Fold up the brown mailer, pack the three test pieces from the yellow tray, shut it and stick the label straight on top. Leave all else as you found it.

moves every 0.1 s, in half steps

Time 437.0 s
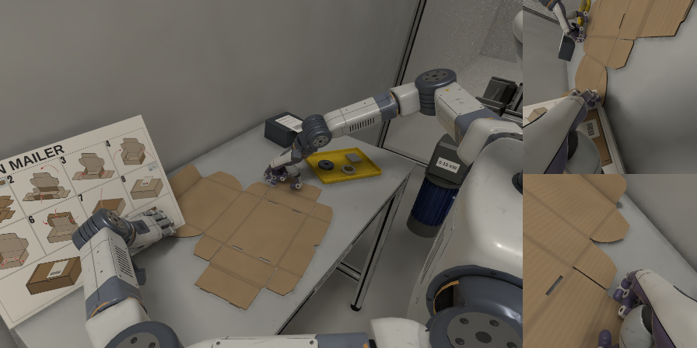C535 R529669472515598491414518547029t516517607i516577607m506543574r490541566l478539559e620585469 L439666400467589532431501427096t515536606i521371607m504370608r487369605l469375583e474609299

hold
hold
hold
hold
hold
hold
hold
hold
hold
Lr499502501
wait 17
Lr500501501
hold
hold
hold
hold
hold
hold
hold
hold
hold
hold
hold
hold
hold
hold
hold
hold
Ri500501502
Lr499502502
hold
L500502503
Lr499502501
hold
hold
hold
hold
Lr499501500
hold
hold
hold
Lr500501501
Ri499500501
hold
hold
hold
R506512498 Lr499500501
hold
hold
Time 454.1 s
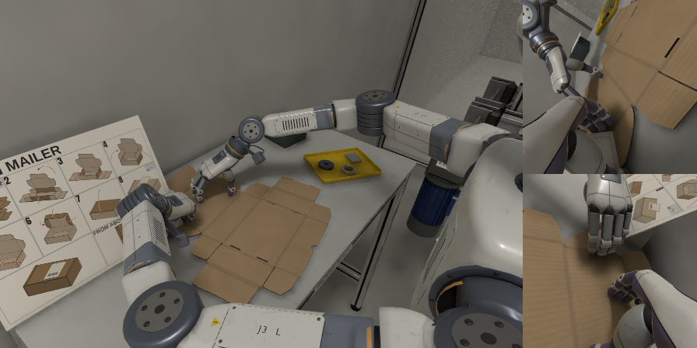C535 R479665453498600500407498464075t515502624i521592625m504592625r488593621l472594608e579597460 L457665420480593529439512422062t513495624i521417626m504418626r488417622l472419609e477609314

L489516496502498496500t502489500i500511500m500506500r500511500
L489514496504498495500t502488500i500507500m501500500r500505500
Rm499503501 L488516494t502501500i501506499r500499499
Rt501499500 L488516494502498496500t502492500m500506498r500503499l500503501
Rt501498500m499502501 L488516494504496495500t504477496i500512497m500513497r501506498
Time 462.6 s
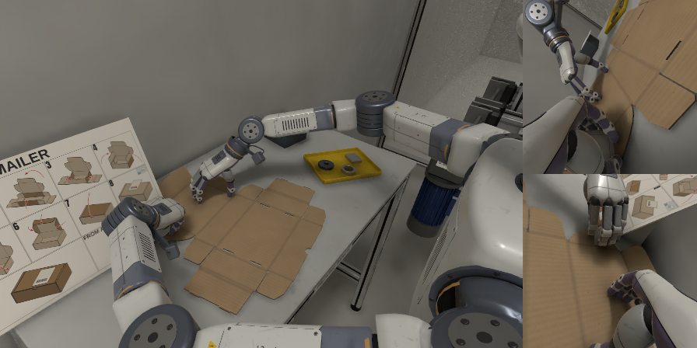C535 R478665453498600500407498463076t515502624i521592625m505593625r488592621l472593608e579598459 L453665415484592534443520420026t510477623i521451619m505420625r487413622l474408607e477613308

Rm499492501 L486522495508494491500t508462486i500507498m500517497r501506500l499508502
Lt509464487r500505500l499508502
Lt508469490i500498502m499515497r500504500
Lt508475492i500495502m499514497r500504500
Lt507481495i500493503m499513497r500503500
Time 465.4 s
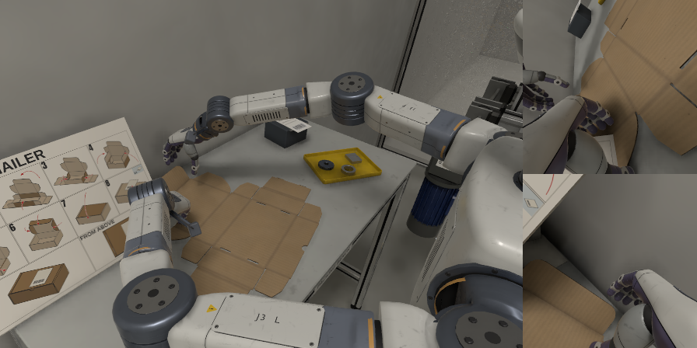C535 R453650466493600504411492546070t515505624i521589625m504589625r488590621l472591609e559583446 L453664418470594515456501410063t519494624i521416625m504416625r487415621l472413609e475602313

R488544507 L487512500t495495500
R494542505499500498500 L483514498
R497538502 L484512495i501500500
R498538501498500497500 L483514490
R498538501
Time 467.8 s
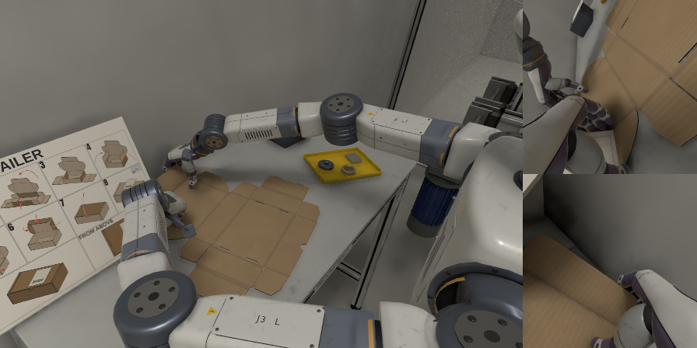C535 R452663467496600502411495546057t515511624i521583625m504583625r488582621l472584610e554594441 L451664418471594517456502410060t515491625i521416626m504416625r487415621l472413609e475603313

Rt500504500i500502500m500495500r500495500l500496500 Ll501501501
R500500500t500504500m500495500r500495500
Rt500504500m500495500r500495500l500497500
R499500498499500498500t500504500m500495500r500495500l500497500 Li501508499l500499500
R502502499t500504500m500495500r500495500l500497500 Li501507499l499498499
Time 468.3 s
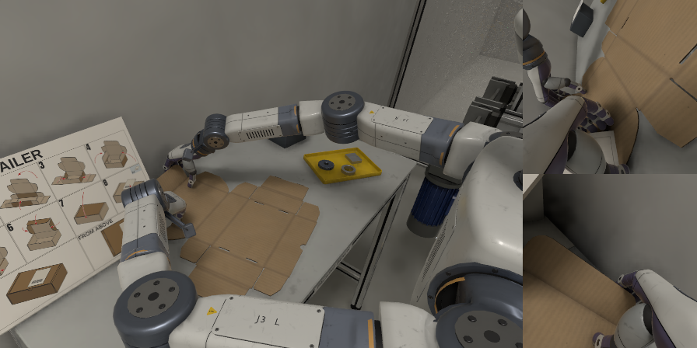C535 R452663467495600502411495546049t515516624i521585625m504575625r488575622l472579610e555593442 L451664418471594517456502410059t515491625i521418626m504416625r487415621l473412610e475603313

R502502499499500498500t500504500m500495500r500495500l500497500 Ll499500500
Rt500504500m500495500r499500500l500497500 Li501506500l499500500
R500502497499500498500t500504500m500495500l500496500 Li501506500l500501500
Rt500504500m500495500 Li501505500
R502504499499500498500t500504500m500499500l500496500 Ll500501500
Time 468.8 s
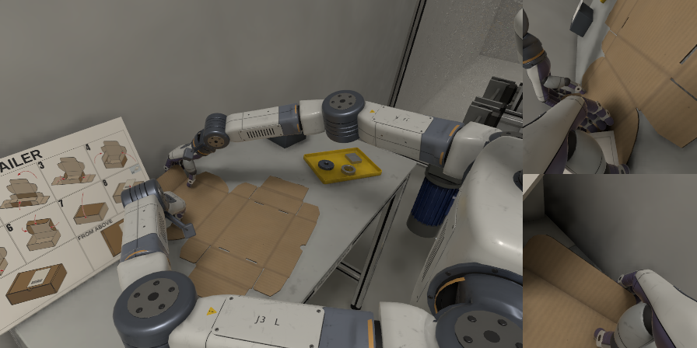C535 R453662466496600501411496546040t516522625i521585625m504569626r487573622l472574610e555593442 L451664418471594517456502410059t515491625i521418625m504416625r487415621l472413609e475603313

R502504499t499504500l500496500
R502504499500500497500t499504500m500500499l500496500 Li501504501
R502504499500500497500t500504500l500494500
R502504499t500504500l500494500
R502504499498500497500t500504500m500499500l501494500e499492498 Li501504500
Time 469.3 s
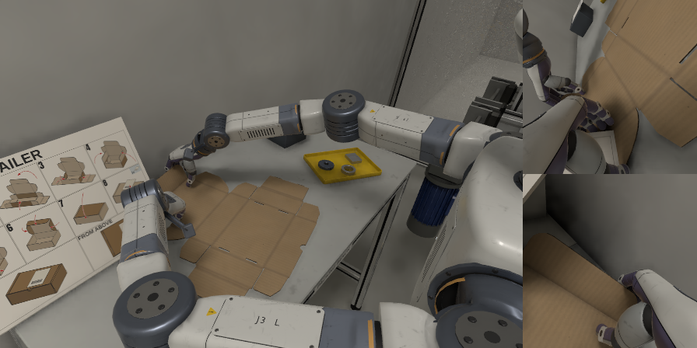C535 R454663466497600501411497546035t515528625i521586625m504571626r487574622l472566610e555593442 L451664417471594517456502410059t515491625i521417626m504416625r487415621l472413609e475603313

R502504499t500504500l501493500 Li501503500
R502504499t500504500l500494500 Ll500501500
R502504499499500498500t500504500r501499500l500494499
R502504499t500504500m500498499r501499500l500494499
R502506499t500504500l500495500 Li501502500
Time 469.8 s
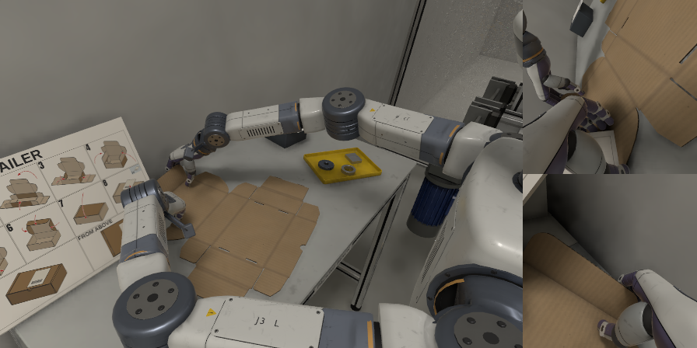C535 R454662466499600500411499546030t515534625i521586625m504572626r488575622l472556609e555591442 L451664417471594517456502410059t515491625i521417625m504416625r487415621l472413609e475603313

R502506499499500498500t500504500r500499500
Rt500504500m500498499
Rt500504500
Rt500504500m500499500 Li500502501
Rt500504500m500499500
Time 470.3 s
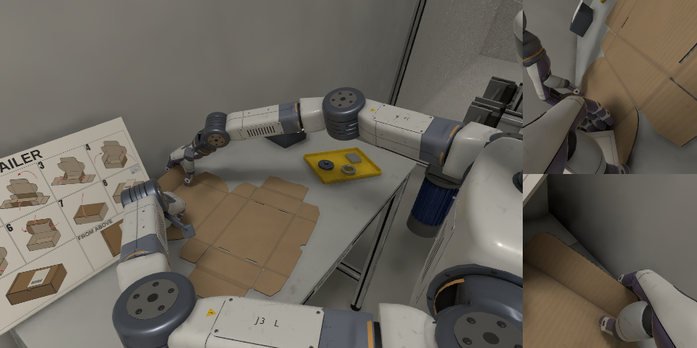C535 R455663465499600500411499546024t515540625i521586625m504573626r487575622l472553609e555591443 L451664417471594516456502410060t515491625i521417625m504416625r487415621l472413609e475603313

Rt501508497i500494500m500496499r500498499l500519500 Li500501501
Rt502521489i499486499m500492497r500496499l500522500 Li501501500
Rt504532480i499479497m500488496r500494499
Rt504528481i499481497m501488496
Rt503518488i500487497m501487496r501494499l501500500 Li501501500
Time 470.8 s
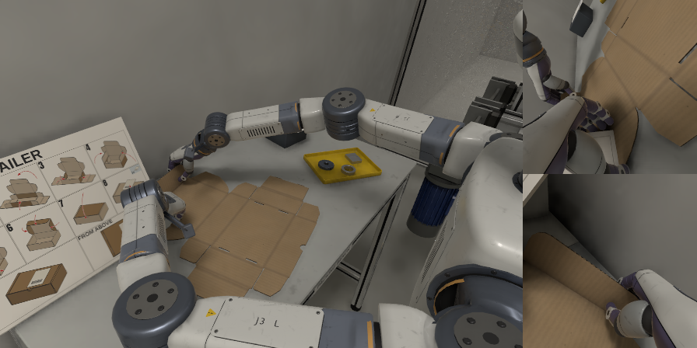C535 R455663465499600500411499546000t517560616i520571624m504571625r487573621l472575609e555592443 L451664417471594516456502410060t515491625i521417625m504416625r487415621l472413609e475603313

R496504501t503517489i500490498m501486496 L494514499
R494504502l500498500 L492512499i501500501
R491504502t503519488i500490498m500486496r500494499 L488510501496498501500
R487506502t503520487i500490498l500498500 L487510502e501490512
R485506504500500500500t503521486i500489498m500486495 L485510504497496502500e500488510
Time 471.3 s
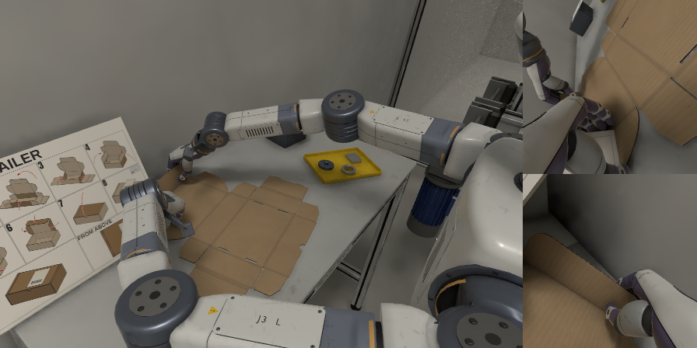C535 R454663466499600500411499546000t517559617i521570624m504570625r488572621l472572610e554593441 L450664417471594516456501410060t515491625i522417626m504416625r487415621l473413609e475603314

R485506504 L487508502e500496507
R488506504500498500500 L487506502i500499500
R488506504 L487506502i499499499
R488508504 L487506502
R485508504502500499500 L487504500498498501500
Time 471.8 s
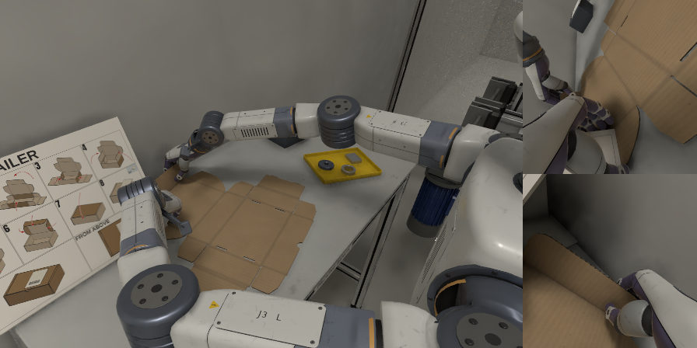C535 R452663466499600499410500544000t517558618i521569624m504569625r487571621l473571610e551595438 L448664418470594515457500410060t515491625i521416625m504416625r487415621l473413609e475602315

R484506505 L488504497
R484508505 L486504495
R488508507t504523484i500491497r500494499 L488504497
Li500501500
Ll498503501
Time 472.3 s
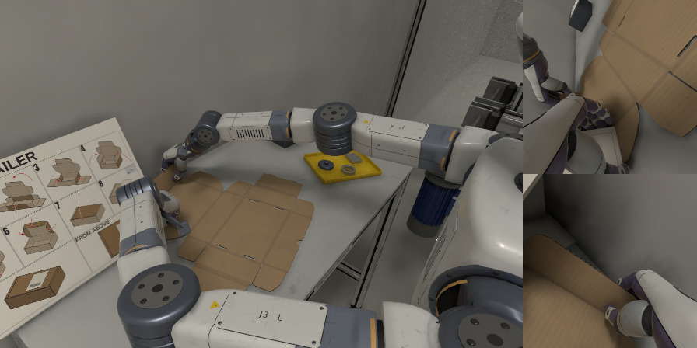C535 R450662466500600499410500544000t517558618i521568624m504568625r487570622l473571610e548597433 L447664417469594514457499410060t515491625i521415625m504416625r487415621l474411609e475602315

hold
Ll497503501
Ll497504501
hold
Ri499492498r501494498 Li500501501
Ll498503501
hold
Ll497504502
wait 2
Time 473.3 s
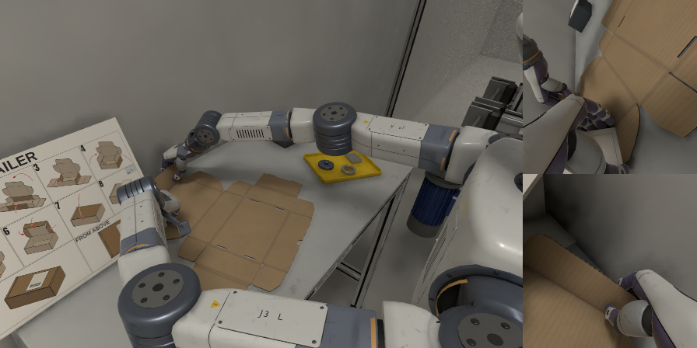C535 R450662466500600499410500543000t517558618i521569624m504568625r488570622l473571610e548597433 L447663418469594514456499410060t515491625i521417626m504416625r487415621l472411609e475602315

R498508507t505524483i500492499 Li501500499l498503501
R500508507501504502500
R502508509500506500500
R504508509500506500500t505525482 Li500499500
R507508510502508499500
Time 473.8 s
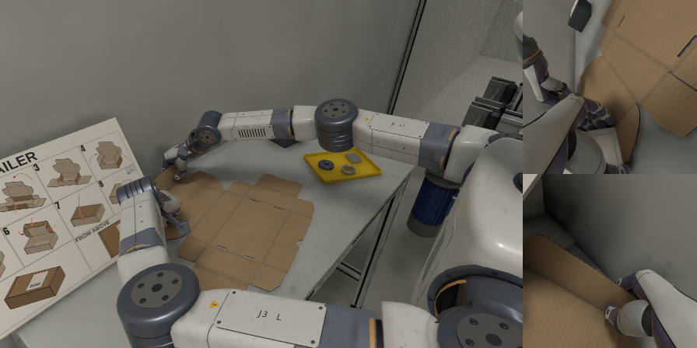C535 R451662466499600499411500545000t517559618i521570624m504569626r488572622l473571610e550596436 L447664418469594514456499410060t515491625i521416625m504416625r487415621l472410609e475602315

R508508511 Ll497505501
R510510513502508499500t504523483m501485494r500493498
R512510516500508500500
R515510516500508500500 Li499500500l497507501
R515510516500508497500
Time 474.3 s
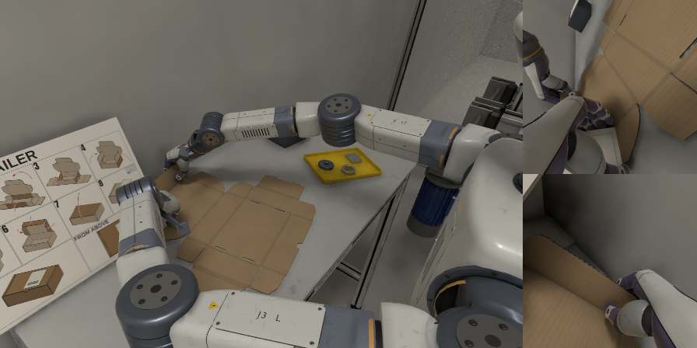C535 R452662466498600500412499547000t518559617i521570625m505570626r488572622l473571610e552594439 L447664417469594514456499410060t515491625i521416625m504416625r487415621l472413609e475602315

R514510519500508497500
R516510518500510497500 Ll496506501
R517508520500510497500
R518510521500510497500t503523484i499489497m499482493r500492498l500498500 Ll496507501
R516510521 Li500499501
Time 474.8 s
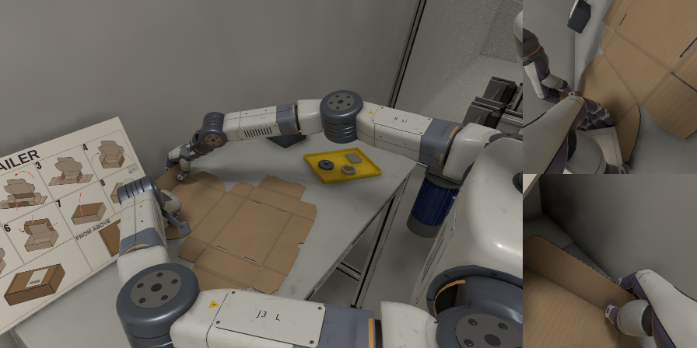C535 R453662466498600500413499550000t518560617i521570625m504571626r488574622l473570610e554592441 L448664418469594515455499411060t515491625i521416625m504416625r487415621l473414609e475602315

Ll496507501
hold
Li501500500
Ll495507502
hold
Ll496507502
R514510522500508497500 L485506494l497507502
R517510522500510497500 Li500499500
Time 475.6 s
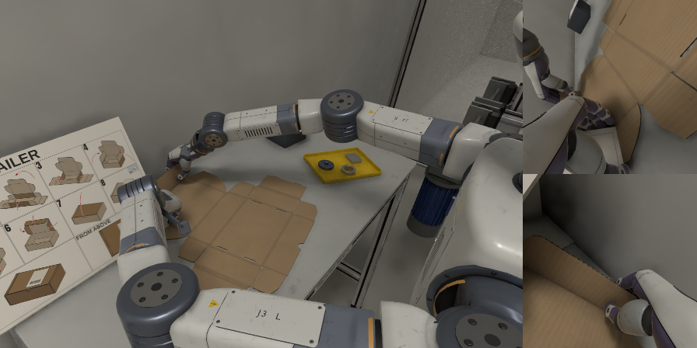C535 R453662466498600499413499550000t518560618i521571625m504571626r488574622l473570610e554592441 L448663418469594515455499411060t515491625i521416626m504416625r487415621l472414609e476602316

R520510523 L484506492l498506502
R521510524502512496500t503522485i499486496m501483495r500494499
R521512524 Ll498507502
R522512526502512496500 L481508492l498509502
R522512526500512497500 L480508490i500500499
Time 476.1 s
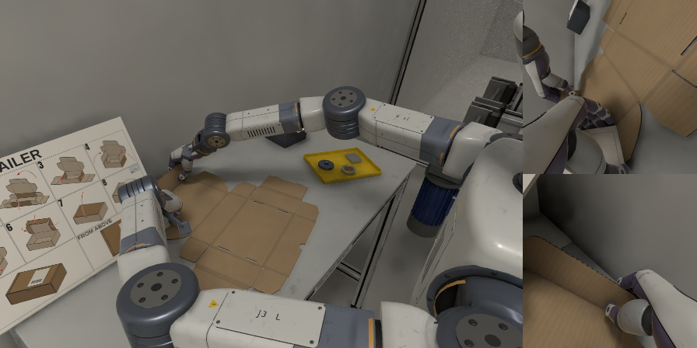C535 R455662466498600500415498552000t518561618i522571625m505572627r488575622l473570610e556591443 L448663418468594515455499411060t515491625i521415626m504416625r487415621l475410608e475602315

R523510528499512496500 Ll497510502
R523512530499512496500 Ll496510502
R523512530502512496500 L479508488i500501500l496511503
R524512532502512496500 Ll496511503
R526512531501514494500 L476508488
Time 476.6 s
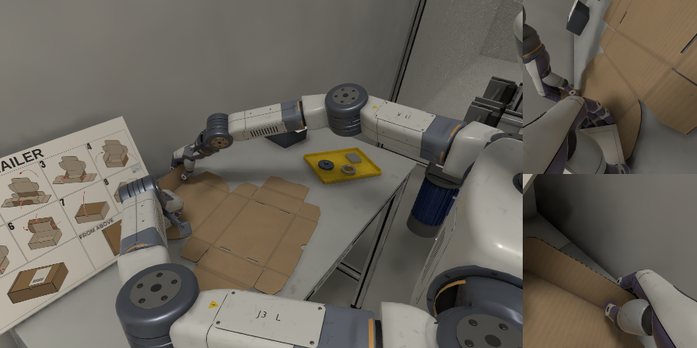C535 R456662466497600500416498554000t519561618i522571625m506572627r488576622l473570610e557590444 L449663418468594515454499411061t515491625i521415625m504416625r488415621l476410608e475602315

R524512532 Ll494513503
Li500501501
R520512533 Ll494514503
hold
Li500501500
Ll493513503
Li500501500
hold
R523512533502512496500 L472510486501486494500l494513503
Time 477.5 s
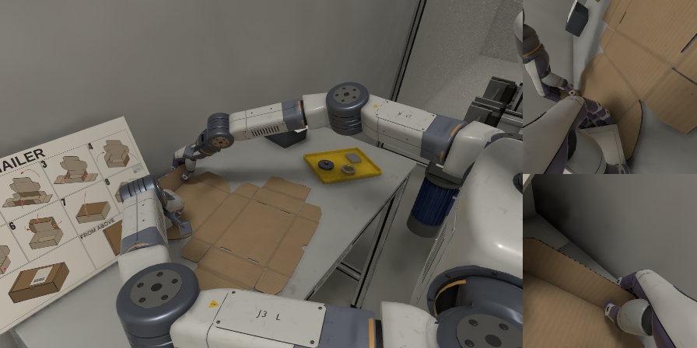C535 R457662466498600499417499555000t519561618i522571625m506573627r488576622l473570610e557589445 L449663418468593515453498412060t515491625i521416625m504416625r488415621l477412608e475602315

R525512536 L474510485501484494500l494514503
R528514537501514494500r499493498 L475510484501482494500i500501500
R529514538e509490508 L475508484501480494500
R530514540502514493500e509488508 L472510483501480494500
R529514541504514495500e510492510 L471510482501480494500
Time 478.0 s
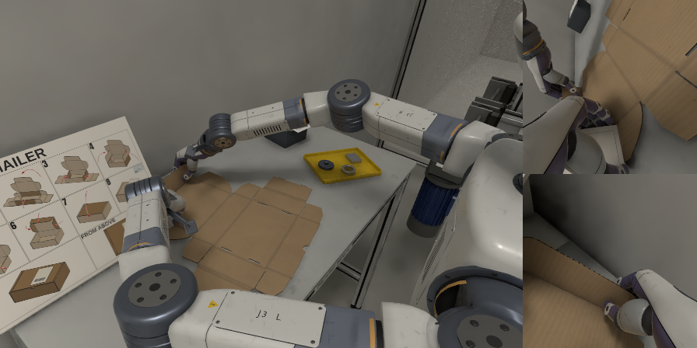C535 R458662466497600499417498556000t521561618i522572625m506573627r488577622l473570610e558587446 L450663418467593514457498410060t515491625i521416625m504416625r488415621l477411608e475601314

R530514543m498481493r500494499e515500514 L471510482501480494500l494515504
R530514543501516494500e514500512 L468510481501480494500l494516504
R530512543501516494500 L468510481501480494500
R520510530502514496500r500495499 L472510483502480493500i500499500
Ll494516503
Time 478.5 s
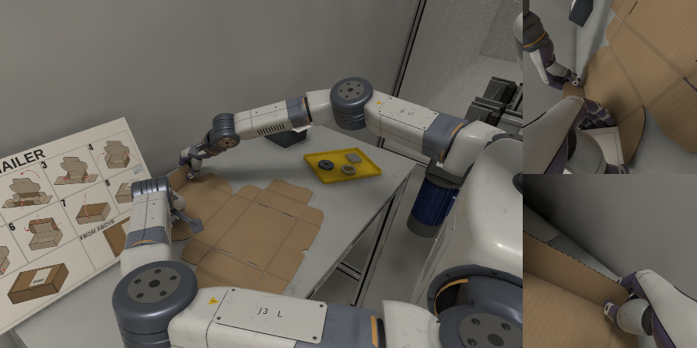C535 R461663468498600499420499560000t522561618i522572625m505574627r488570621l473570610e560587447 L451663418466593511463498407060t515491625i521417625m504416625r488415621l477412609e474599314

R517510530502510496500 L471510482
Rr500497500
Ll494515503
hold
Rr500497500
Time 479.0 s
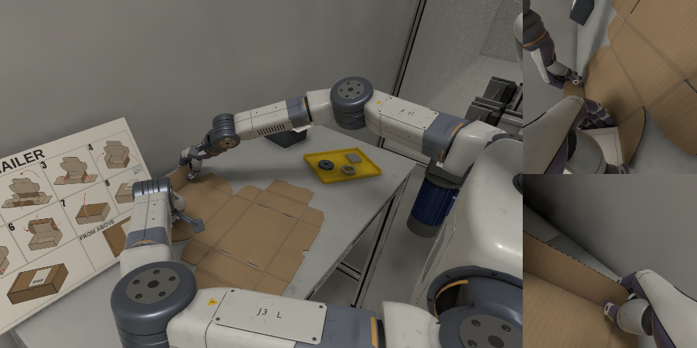C535 R461663468498600499420499560000t522561618i522572625m505574627r488565620l473570610e560587447 L451663417466593511464498407060t515491625i521416625m504416625r488415621l478412609e474599313

Ll495515503
hold
Rr499503501
R510510533502506496500t499511493i499492498m500490497r500502500 L467510483t500512500i500486500m500487500r500489501l498506501
R499510538504498495500t500501500i500499500m500499500r500500499 L465510484502492493500t500519499i500482500m500480500r500483501l499499499
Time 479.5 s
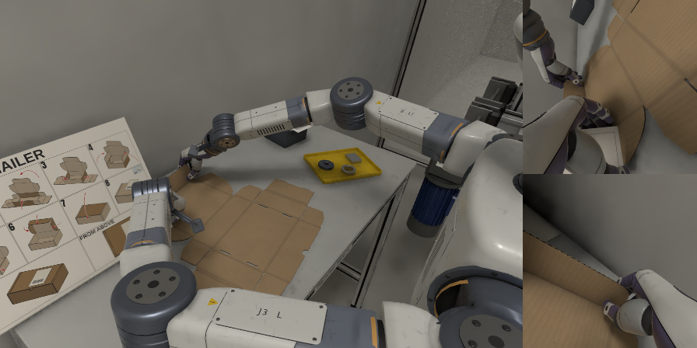C535 R461663469498600499419499559000t523561618i522572625m505574627r488565621l473570610e560587447 L450663417466593511464498407073t515497625i521408626m504409625r489408622l479409607e474599313

R487508542504490495500t500498500i500502500m500502500r501501500l500502500 L464510485502496493500t500517499i500484499r499486500l499502500
R477508535502486496500t498496500i500504500m500505500r500503500l500505500 L467510490502500493500i500490498l499502500
R466500518500482497500t498486503m500504500l500504500 L483506498502504496500r499496500l499500500
R468498514502482499500t496475505i499501500m499497499r499501501l500499500 L490504497500504497500r500497500l499498500
R473500508502486499500t495475505i499496500m499492498l500496500 L490502500500506497500
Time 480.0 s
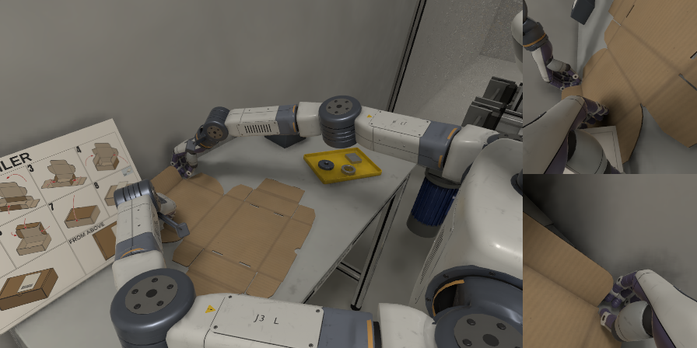C535 R455663475501600500412501547017t520543622i522576625m504574627r488568621l472572610e553595440 L445664415468594513461499408096t515510624i520394624m504396625r487396622l478408607e475602313

R480504497502492499500t495481504i499493501m499492499r500500501 L488504501499508498500i501500500l499500500
R485504486t497488502i500492501 L490504503500508500500i501501500l499500500
R487504480t498492501m500498500 L491502502500508500500i501502501
R486506478 L490502500500508500500l498499500
R483506478 L488502501499508498500i500502501l498498499
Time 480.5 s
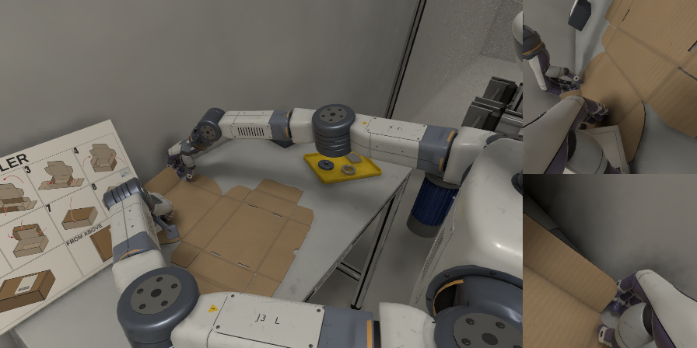C535 R452663472502600501411501545026t514527624i521568626m504568626r488568622l472570610e549598433 L442664416469594515454499411096t515510624i522395624m504396625r488395622l476407606e476604315

R485506476 L488504501499508498500i500502500l497493498
R484506475t503499501 L490504503500508500500l497493498
R484506475 L490506503500508500500i500501500
R483508478t503501500i500498499 L487506502498508501500l498496498
R485508484 L487506502500508500500t494497501
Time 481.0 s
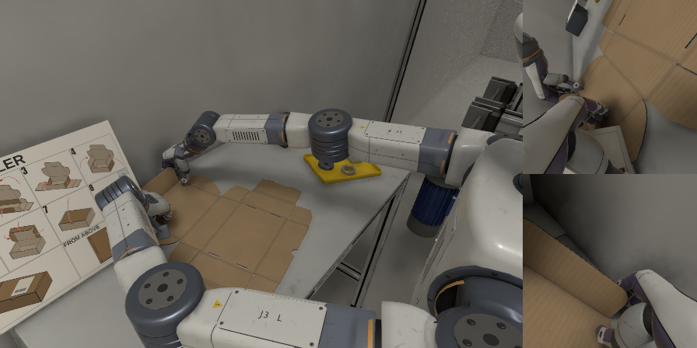C535 R449663467502600501411501545026t515526624i521567625m504568626r488568622l472570610e546599429 L441664416471594516449499414096t521513623i521397625m504396625r488395622l473398603e477605318

Rt502502500 Lt492496501l499498499
R495508496 Lt490495501
L494508502501502502500t488494501i500499499
Rt501501500 L494508502t487494501i500499500
R497508502 Lt486493501
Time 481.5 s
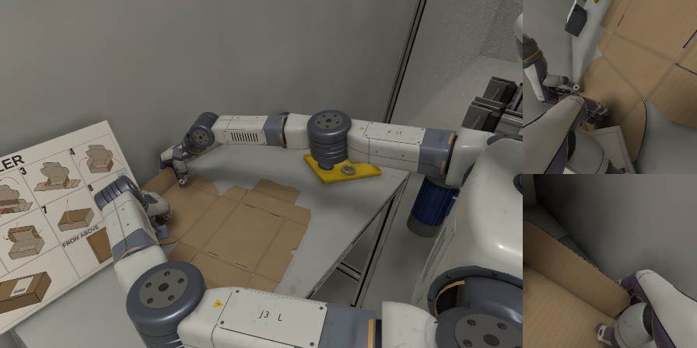C535 R449663466502600501411501545024t516528624i521566625m504568626r488568622l472570610e545599427 L441664416470594516449499414096t521513623i521396624m504396625r488395622l472397603e477605319

Ri500500501 Lt486492501
Rt499504500i500502501m500494500r500495500l500495500 Lt485492501i500502500
R496508505 Lt484491501
R495508506t499504500m500494500r500495500l500494499 Lt483491501i500503500
R495508506498498501500t499505500m500499499r500495500l500494499e491506482 Lt483490501i500504501
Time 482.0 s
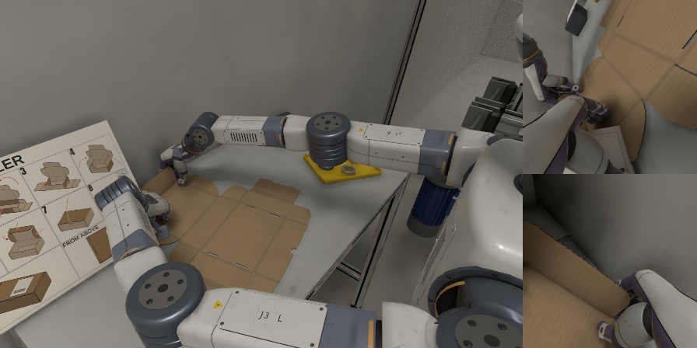C535 R448663466502600501411501545020t515532625i521568626m504564626r488562622l472564609e544600426 L441664415471594516449499414096t519513623i521397624m504396625r488395622l472397603e477605318

Rr500495500l500494500e494506485 Lt482490501i500505502
R496510508t500505500r500495500 Lt482489501i500506502
R496508508t500505500r500495500l500495500e502500499 Li500507502
Rt500506500r500495500l500494500e504500502 Li500507502
Rt500506500r500495500 Lt483489501i500507501
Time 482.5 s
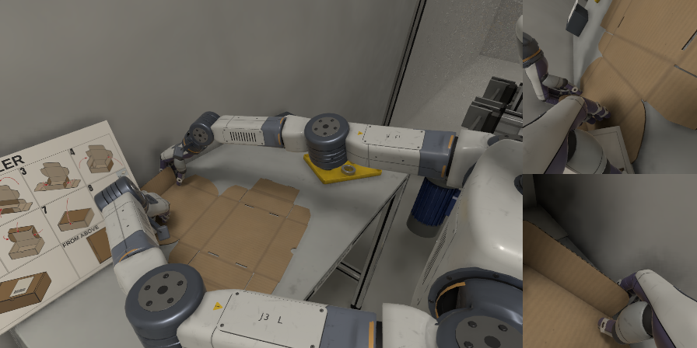C535 R448663466501600500410501544015t516537625i521569626m504565626r488554622l472555609e543600424 L441664415471594517449499414096t517512623i520401626m504396625r488395622l472397603e477605318

Rt499506499r500496500
Rt500511496i500493499m500496499r500506500l501508500 Lt483488501i501505501
Rt502526488i499485496m500492497 Li501506501
Rt505536478i499478492m501488495l500507500 Lt482487500
Lt481487500
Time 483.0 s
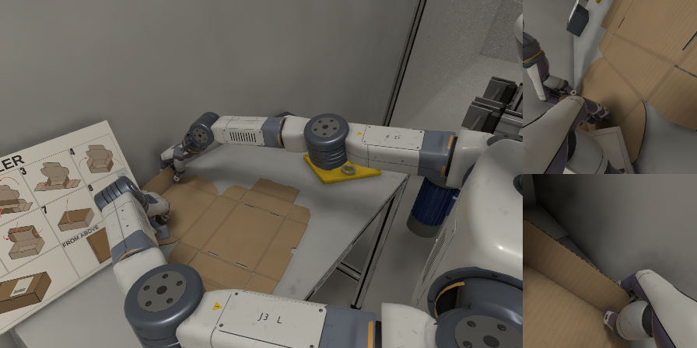C535 R448663466501600500410501544000t516551620i521562624m504563625r488559622l473562609e543600424 L441664415471594517449500414096t517513623i520403626m504396625r488395622l472397603e477605318

R494504505501500502500t502513493i500492497m500495498r500499500l500499500 Lt480486500i501507501
R489504506501498504500t500498501i500501500m499501500r500498500l500498500 Lt480485500i501507502
R486502505502498506500t500496501i500503500m499503500r500501500l500501500 Li501508502
R486502505503498508500t500495501i500506501m500505501r500504500l500504500 Lt480484500i501506501
R484502505503498508500t500485501i500508500m500506500r500509500l500508500 L489510506t480484500
